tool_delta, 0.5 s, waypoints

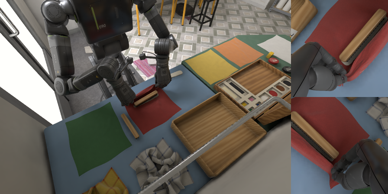R -104 601 411, -16 95 27, 70 31 -65, 0, tips 16 40 124, 22 46 124, 8 49 127, -12 47 122, -28 49 110. L 52 612 512, -17 95 27, -26 -31 92, 0, tips 15 -40 125, 20 -52 126, 3 -47 125, -13 -47 122, -28 -49 109. Base. Camera 663, -2 82 57, 100 2 0

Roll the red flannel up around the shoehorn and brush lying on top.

R494515492517504500501t503528487i497487493m497490494r500500500l500500500 L494486491482504500500t504469485i500520492m501507496r500499500l500499500 B500500500
